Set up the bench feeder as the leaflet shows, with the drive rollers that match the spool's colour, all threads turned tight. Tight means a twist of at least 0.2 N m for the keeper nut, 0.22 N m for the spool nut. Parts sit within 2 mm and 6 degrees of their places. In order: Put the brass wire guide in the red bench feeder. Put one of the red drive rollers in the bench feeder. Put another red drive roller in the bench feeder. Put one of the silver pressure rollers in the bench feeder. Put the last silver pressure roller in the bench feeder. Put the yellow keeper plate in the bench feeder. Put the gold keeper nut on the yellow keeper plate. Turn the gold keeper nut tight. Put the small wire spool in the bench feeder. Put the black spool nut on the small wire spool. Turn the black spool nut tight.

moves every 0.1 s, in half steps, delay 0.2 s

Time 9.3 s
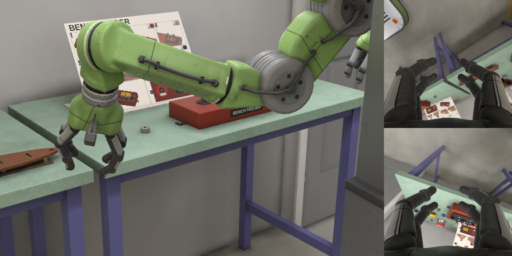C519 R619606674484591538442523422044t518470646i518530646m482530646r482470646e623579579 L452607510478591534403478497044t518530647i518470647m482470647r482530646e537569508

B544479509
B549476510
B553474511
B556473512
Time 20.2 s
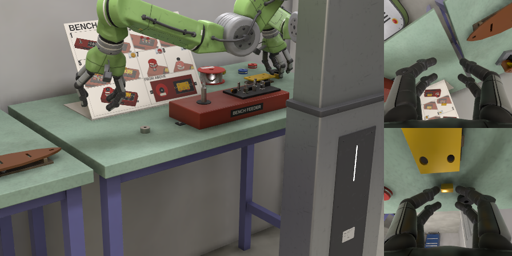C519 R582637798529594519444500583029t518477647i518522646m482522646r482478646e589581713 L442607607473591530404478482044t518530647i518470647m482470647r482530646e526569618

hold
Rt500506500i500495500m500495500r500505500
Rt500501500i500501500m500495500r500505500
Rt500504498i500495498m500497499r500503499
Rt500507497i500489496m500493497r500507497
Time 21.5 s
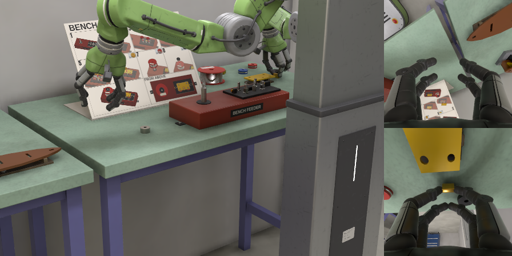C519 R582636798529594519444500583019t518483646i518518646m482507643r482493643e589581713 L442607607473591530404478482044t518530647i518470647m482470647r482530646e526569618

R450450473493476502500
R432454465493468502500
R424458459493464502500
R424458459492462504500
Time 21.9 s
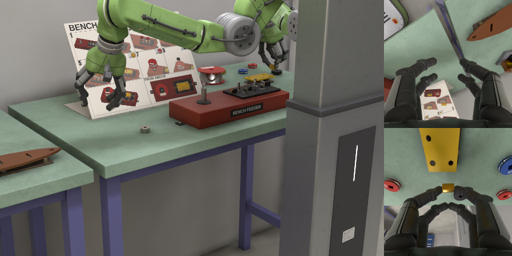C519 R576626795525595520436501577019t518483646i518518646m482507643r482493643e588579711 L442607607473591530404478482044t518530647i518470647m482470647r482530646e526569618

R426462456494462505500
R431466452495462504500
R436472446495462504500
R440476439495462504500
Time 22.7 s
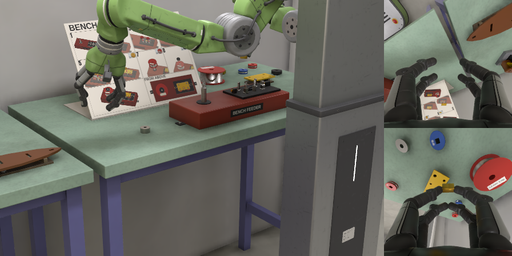C519 R546613774509597524405501531019t518483646i518518646m482507643r482493643e584578700 L442607607473592530404478482044t518530647i518470647m482470647r482530646e526569618

R471500412500462503500
R479502410500460503500e533508448
R489500410500462503500e543504445 Le500500500
R497500409503462502500
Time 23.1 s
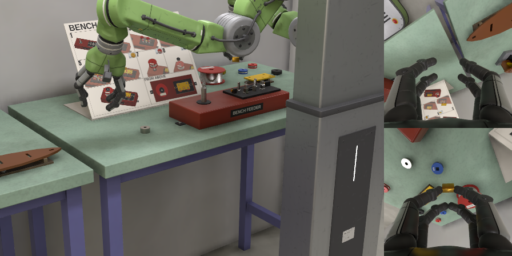C519 R537612756500597525400499503019t518483646i518518646m482507643r482493643e588581690 L442607607473592530404478482044t518530647i518470647m482470647r482530646e526569618

R507500409503462502500
R515498409503462502500
R523496408504462501500
R529498410506464502500
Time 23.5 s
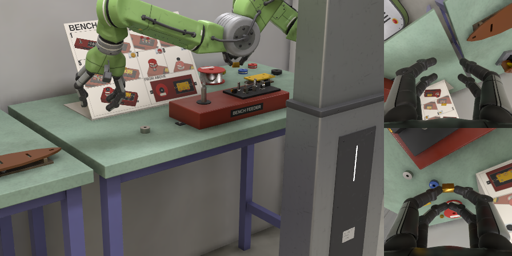C519 R536612737491596527403498474019t518483646i518518646m482507643r482493643e598582678 L442607607473592530404478482044t518530647i518470647m482470647r482530646e526569618

R531498416506466502500
R529498427504470501500
R520498445503478500500
R511500468502486501500
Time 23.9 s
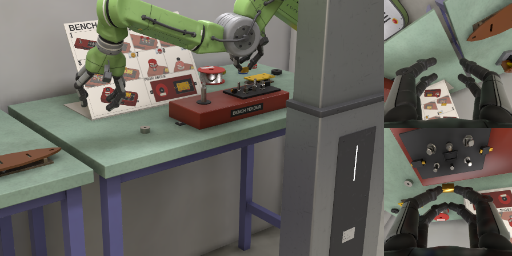C519 R541611718483594528414499449019t518483646i518518646m482507643r482493643e615582668 L442607607473591530404478482044t518530647i518470647m482470647r482530646e526569618

R505500486500494500500
hold
hold
hold
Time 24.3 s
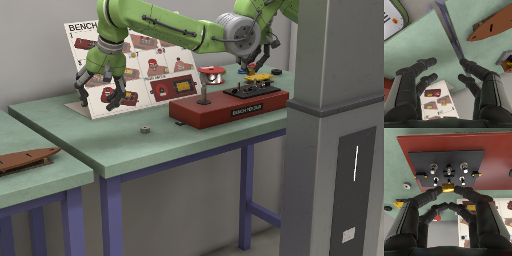C519 R544611709479594528420500440019t518483646i518518646m482507643r482493643e624581667 L442607607473591530404478482044t518530647i518470647m482470647r482530646e526569618

hold
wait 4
R500502500
hold
hold
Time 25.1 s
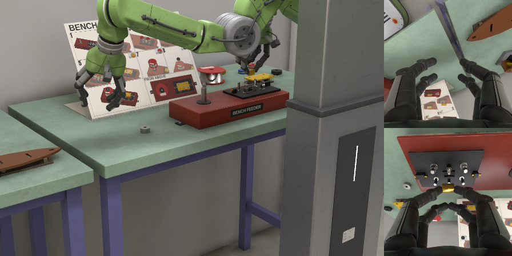C519 R544611709479594527420500440019t518483646i518518646m482507643r482493643e623581667 L442607607473591530404478482044t518530647i518470647m482470647r482530646e526569618

hold
R501510498
R500520497
R500528497
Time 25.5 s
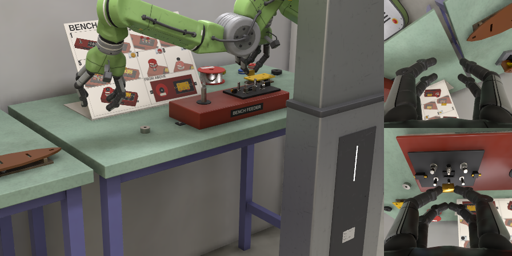C519 R544611709479594527420500440019t518483646i518518646m482507643r482493643e623581667 L442607607473591530404478482044t518530647i518470647m482470647r482530646e526569618

R500530497
R501526498
R501520498
R501516498
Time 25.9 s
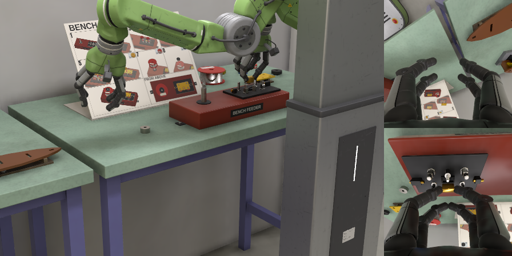C519 R543617709480594527420500440019t518483646i518518646m482507643r482493643e625582667 L442607607473591530404478482044t518530647i518470647m482470647r482530646e526569618

R503516500
R502514501
R500514500
hold
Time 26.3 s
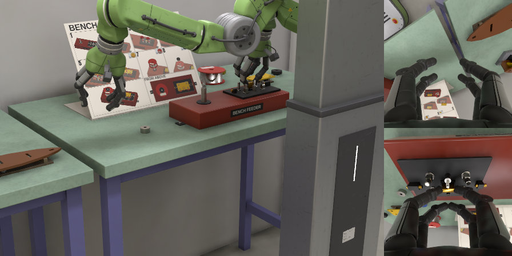C519 R543621709479594527420500440019t518483646i518518646m482507643r482493643e626583666 L442607607473591530404478482044t518530647i518470647m482470647r482530646e526569618

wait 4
Rt500505499i500492498m500499500r500501500
Rt500501500i500499500m500499500r500501500
Rt500499500i500501500m500501500r500499500
Rt500499500i500502500m500502500r500498500
R502502501t500498500i500502500m500503500r500497500
Rt500497500i500503500m500503500r500497500
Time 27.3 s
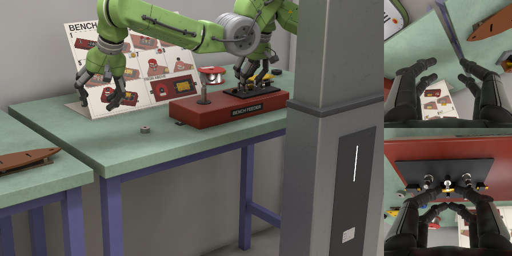C519 R543622709479594527420500440022t518482647i518520647m482508643r482492643e626583666 L442607607473591530404478482044t518530647i518470647m482470647r482530646e526569618

Rt500495500i500505500m500511502r500489502
Rm500512503r500488503
Ri500501500m500511503r500490503
Rr500494502
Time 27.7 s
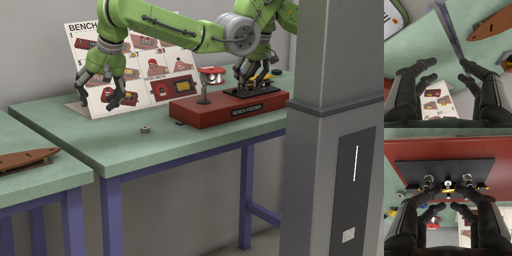C519 R543623709479594527420500440030t518477647i518524647m482515644r482485644e626583666 L442607607473591530404478482044t518530647i518470647m482470647r482530646e526569618

R501492498
R501482498m500502500r500498500
R499468502
R497454508
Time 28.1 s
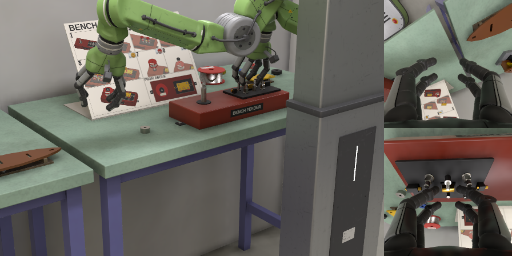C519 R543621709479594527420500440032t518476647i518524647m482523647r482478647e626583666 L442607607473591530404478482044t518530647i518470647m482470647r482530646e526569618

R486454529500504500500r500499500
R470470562500512500500
R459486586498518499500
R458494598498518499500
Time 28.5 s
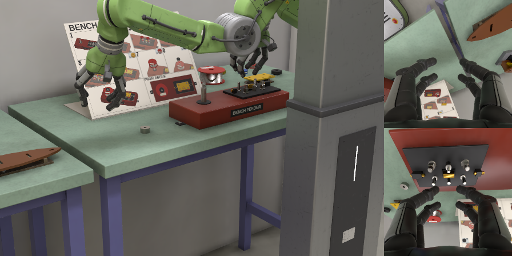C519 R541613713480594528419500441032t518476647i518524647m482524647r482476647e622582667 L442607607473591530404478482044t518530647i518470647m482470647r482530646e526569618

R467500602498518499500
R480506602500520500500
R492510603500520500500
R499514603503518500500
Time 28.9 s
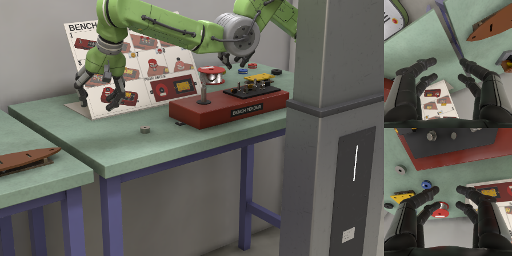C519 R533612734485595528412500453032t518476647i518524647m482524647r482476647e603584674 L442607607473591530404478482044t518530647i518470647m482470647r482530646e526569618

R509516603503518500500
R520516601502520501500
R528516600502520501500
R538516597503520500500
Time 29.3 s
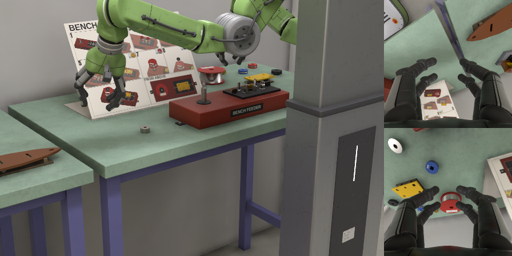C519 R534616757489595530406500466032t518476647i518524647m482524647r482476647e592584685 L442607607473591530404478482044t518530647i518470647m482470647r482530646e526569618

R544514589503518500500
R547510579503516500500
R539508558503514500500
R529506538502510501500
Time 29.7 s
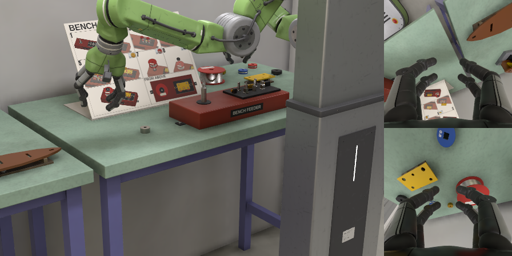C519 R542619777493595531402500479032t518476647i518524647m482524647r482476647e587583695 L442607607473591530404478482044t518530647i518470647m482470647r482530646e526569618

R515502521
hold
R503500500
hold
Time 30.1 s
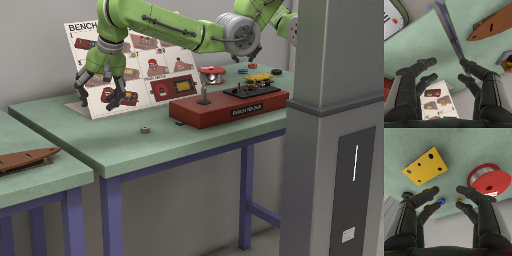C519 R547620785495595532401500485032t518476647i518524647m482524647r482476647e587582700 L442607607473591530404478482044t518530647i518470647m482470647r482530646e526569618

hold
hold
B501499500
B504492500
B511480501
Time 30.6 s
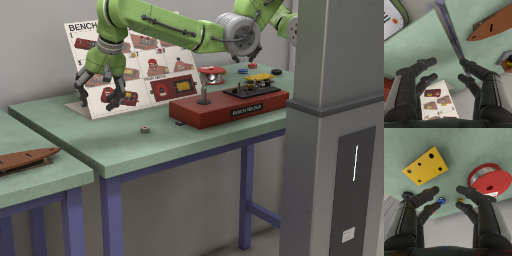C519 R547620785495594532401500485032t518476647i518524647m482524647r482476647e587582700 L442607607473591530404478482044t518530647i518470647m482470647r482530646e526569618

B519466503
R507506510 B525457503
B527452503
B526454502
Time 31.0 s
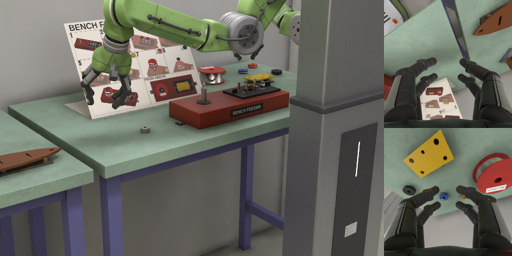C519 R550619793495594533401500484032t518476647i518524647m482524647r482476647e591582708 L446608615473591531404478481044t518530647i518470647m482470647r482530646e530569626

B522461502
B515473502
B507487501
hold
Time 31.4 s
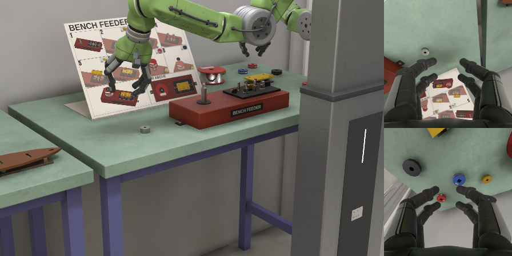C519 R559621816494595532401499484032t518476647i518524647m482524647r482476647e599582729 L456607637473592529404477481044t518530647i518470647m482470647r482530646e539569646

hold
hold
hold
hold
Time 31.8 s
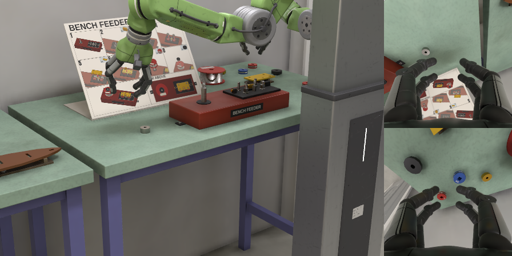C519 R558619815495594533401500483032t518476647i518524647m482524647r482476647e601582732 L456608635473591530404478481044t518530647i518470647m482470647r482530646e540569649

hold
hold
hold
hold
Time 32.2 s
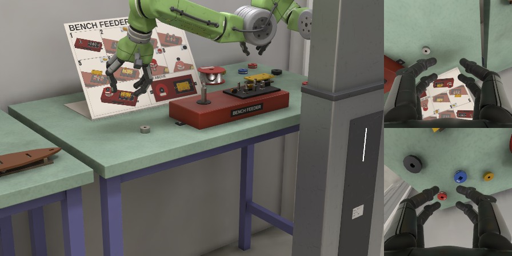C519 R559620816494595532401500484032t518476647i518524647m482524647r482476647e600582732 L456607637473592530404478481044t518530647i518470647m482470647r482530646e541569649

R501500508500502500500t500499500i500501500m500501500r500499500
R502506527500506500500t500493500i500507500m500507500r500493500
R504512555500512500500t500492500i500508500m500508500r500492500
R505516576502516501500i500507500m500507500r500493500
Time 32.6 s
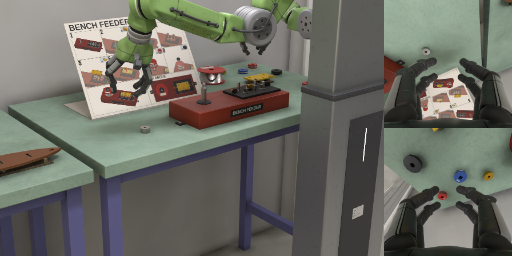C519 R559620817495594532401500485033t518475647i518524647m482524647r482476647e600582733 L456607636473591530404478481044t518530647i518470647m482470647r482530646e541569649

R506516585503516500500
R507516580503516500500
R506510559504512501500
R505504536504508501500
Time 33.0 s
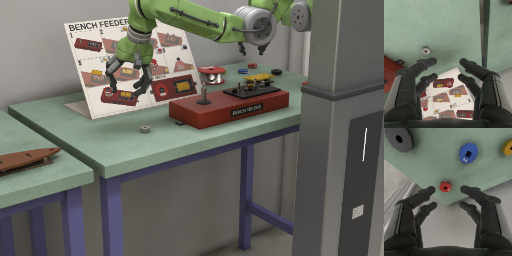C519 R560624834499594533400501496048t518468647i518532647m482532647r482468647e596578743 L456607637473591530404478481044t518530647i518470647m482470647r482530646e541569649

R504500515
hold
R501498498
hold
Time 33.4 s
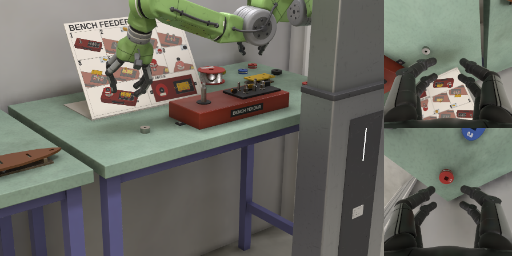C519 R560625841501594534400500501048t518468647i518532647m482532647r482468647e594574750 L456607637473591530404478481044t518530647i518470647m482470647r482530646e541569649

hold
hold
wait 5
R501500498500496500500
R501502498498490499500
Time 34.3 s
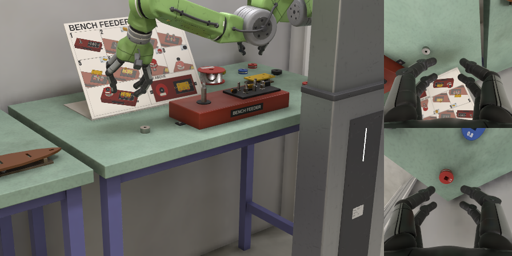C519 R560625841500594535400500501048t518468647i518532647m482532647r482468647e594575750 L456607637473591530404478481044t518530647i518470647m482470647r482530646e541569649

R503506500497482500500
R501510498497474500500
R501514498499466502500
R500514500499462502500
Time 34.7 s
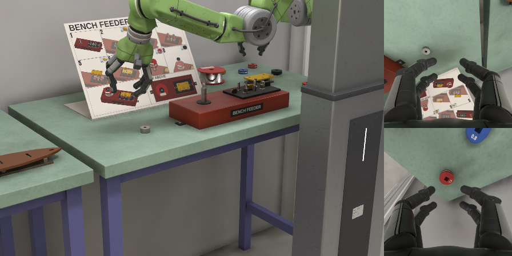C519 R560627841497594533400500491048t518468647i518532647m482532647r482468647e595575750 L456607637473591530404478481044t518530647i518470647m482470647r482530646e541569649

R500516500500462500500
R500516500500462500500
R501516498502464501500
R500514500503468502500
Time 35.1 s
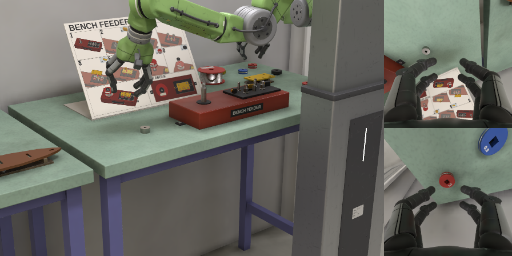C519 R560630841489595530407500464048t518468647i518532647m482532647r482468647e597575751 L456607637473591530404478481044t518530647i518470647m482470647r482530646e541569649

R501520498502476501500
R501520498502486501500
R501520498502494501500
R501518498
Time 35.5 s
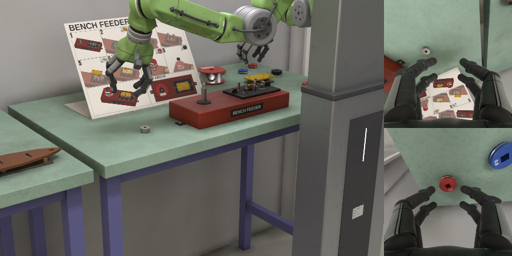C519 R559634841482594528416500445048t518468647i518532647m482532647r482468647e598576751 L456607637473591530404478481044t518530647i518470647m482470647r482530646e541569649

R501510498500500500500
hold
hold
hold
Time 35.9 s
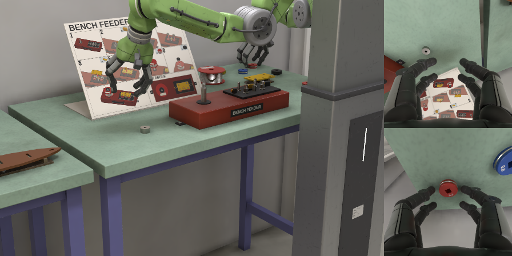C519 R559638841481594528417500444048t518468647i518532647m482532647r482468647e599576751 L456607637473591530404478481044t518530647i518470647m482470647r482530646e541569649

hold
Rt500507500i500494500m500494500r500506500
Rt500511500i500489500m500489500r500511500
Rt500504499i500494499m500494499r500506499
Rt500502500i500499500m500499500r500501500
Ri500499500m500496500r500504500
Rt500506499i500492499m500493499r500507499
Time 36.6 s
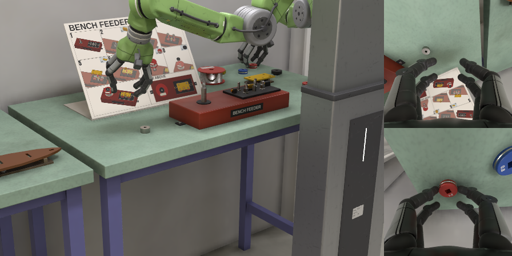C519 R559638841481594528417500444035t518475647i518526647m482525646r482475647e599576751 L456607637473591530404478481044t518530647i518470647m482470647r482530646e541569649

Rt500511497i500484496m500486496r500515496
Rt500515494i500479492m500482493r500518493
Ri500480493
Rt500515495i500480493m500492497r500507497
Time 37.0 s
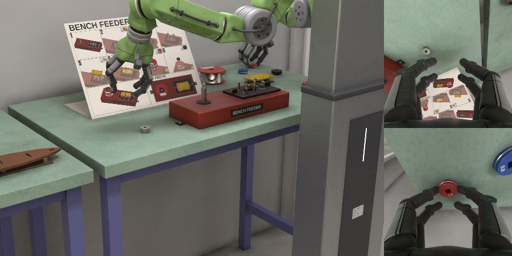C519 R559638841481594528417500444032t518476647i518525647m482518645r482482645e599576751 L456607637473591530404478481044t518530647i518470647m482470647r482530646e541569649

R501492498t500514496i500481494m500499501r500501501
R501482498t500513497i500483495m500501502r500499502
R498468493500498500500t500512497i500484496m500502502r500498502
R490458483500494500500t500510497i500487496m500504501r500496501
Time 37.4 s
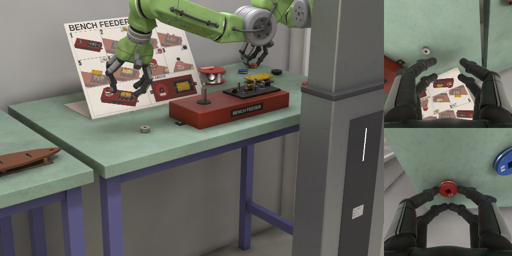C519 R559637841481594528417500444031t518477646i518524646m482507641r482493641e599576751 L456607637473591530404478481044t518530647i518470647m482470647r482530646e541569649

R477460460500486497500t500507498i500489497m500506502r500494502
R462468437498478496500t500506498i500491498m500507502r500493502
R453476420495472496500t500505499i500493498m500507502r500493502
R449478414495470496500t500504499i500494499m500506502
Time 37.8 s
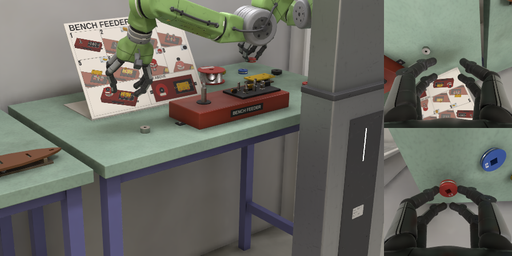C519 R557630837480594527420500440032t518477647i518525647m482511643r482489643e599577748 L456607637473591530404478481044t518530647i518470647m482470647r482530646e541569649

R449478414497468498500t500505499i500493498m500503501
R449478414497468498500t500507498i500491498m500499500r500501500
R449480414497470498500t500508498i500489497m500497499r500503499
R448480413497468498500
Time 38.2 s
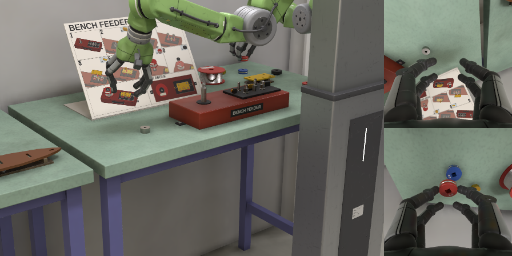C519 R546625819478595521435501424033t518476647i518525647m482518646r482483645e597579740 L456607637473591530404478481044t518530647i518470647m482470647r482530646e541569649

R451480418497470500500t500507498i500490497
R457482428497474500500t500506498i500491497m500501500r500499500
R468486443497478500500t500505499i500492498r500498501
R479490462497486500500m500502500
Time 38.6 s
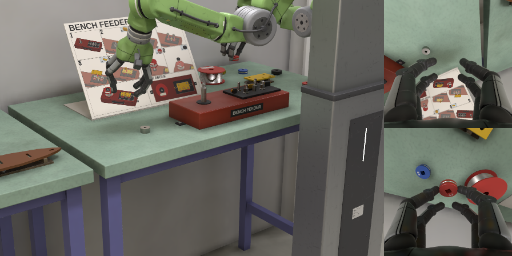C519 R535621801475596515453501412032t518477647i518525647m482515645r482485644e596580733 L456607637473592530404478481044t518530647i518470647m482470647r482530646e541569649

R488494479499492502500t500506498m500501500
hold
hold
R503498500i500491498m500499500
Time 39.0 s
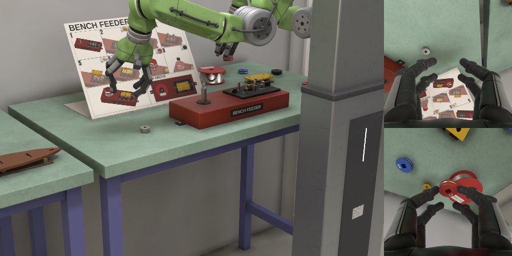C519 R530619792474596511463500407033t518477647i518525647m482517645r482484645e595580730 L456607637473591530404478481044t518530647i518470647m482470647r482530646e541569649

Rt500507498i500489497m500498499r500502499
Ri500488497m500497499r500503499 B497500500
B488500500
Ri500489497m500499500r500501500 B475499500
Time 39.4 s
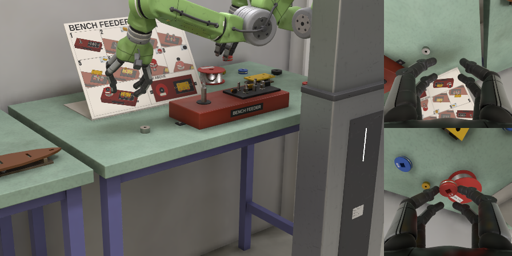C519 R530619792473596511464500407032t518477647i518525647m482516645r482484645e595580730 L456607637473591530404478481044t518530647i518470647m482470647r482530646e541569649

R506494492500500500500 B462499500
Rt500506498i500490497m500501500r500499500 B451499501
Ri500491498m500502501r500498501 B442499501
B438499500
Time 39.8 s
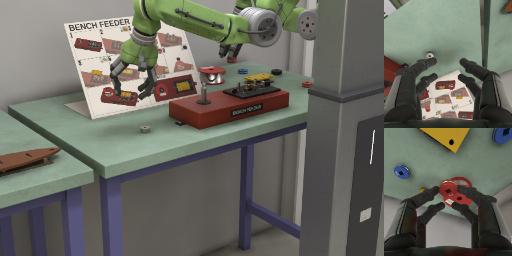C519 R535620786474596510464500407032t518477647i518525647m482514644r482486645e602580722 L461608630473592530404478481044t518530647i518470647m482470647r482530646e547569642

Ri500490497m500501500r500499500 B437499500
Rt500507498m500499500r500501499 B439498501
R498502506 B443498501
Ri500489497m500498500 B451499500
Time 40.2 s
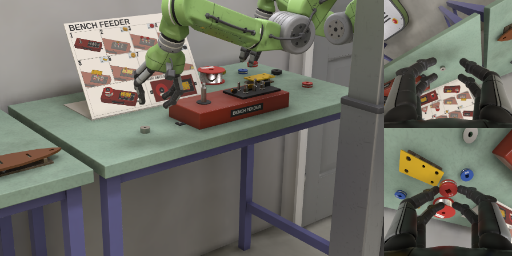C519 R552619764473596510464500407032t518477647i518525647m482516645r482484645e617580702 L478607608473591530404478481044t518530647i518470647m482470647r482530646e562569621

Rt500508498i500488497r500501500 B461500500
B474500500
Rt500507498i500489497 B487500500
Ri500490497m500501500r500499500
